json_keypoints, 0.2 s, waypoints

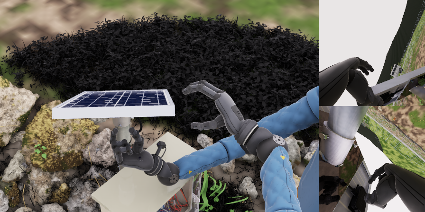R 664 -178 1529, 11 1 99, 99 9 -11, 16, tips 17 24 123, 25 68 125, 6 44 75, -13 40 67. L 477 -127 1660, 85 -39 -35, -7 58 -81, 75, tips 17 -1 123, 28 -92 125, 6 -93 125, -17 -93 121. Camera 603 684 2398, -3 -74 -67, -100 6 -1
{"right": {"points": [651.1, -179.1, 1410.0, 646.2, -179.8, 1531.2, 681.7, -176.7, 1527.4], "thumb": [17.0, 23.8, 123.4], "index": [25.5, 68.4, 124.7], "middle": [5.6, 44.0, 75.0], "ring": [-13.1, 40.0, 66.9]}, "left": {"points": [374.2, -80.9, 1701.4, 473.7, -100.1, 1621.5, 480.0, -154.7, 1698.5], "thumb": [17.0, -1.4, 123.2], "index": [27.7, -92.4, 125.1], "middle": [5.6, -92.7, 124.6], "ring": [-16.7, -92.8, 121.0]}}

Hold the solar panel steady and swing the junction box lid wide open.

{"right": {"points": [659.2, -157.8, 1423.4, 648.2, -181.4, 1541.9, 684.3, -177.6, 1540.5], "thumb": [17.0, 23.8, 123.6], "index": [25.5, 68.3, 125.1], "middle": [5.6, 44.0, 74.3], "ring": [-13.1, 40.0, 65.2]}, "left": {"points": [388.6, -82.9, 1682.6, 492.1, -107.3, 1609.7, 490.6, -161.7, 1686.7], "thumb": [17.1, -1.3, 123.2], "index": [27.7, -91.8, 124.2], "middle": [5.6, -92.9, 124.6], "ring": [-17.0, -92.6, 121.0]}}
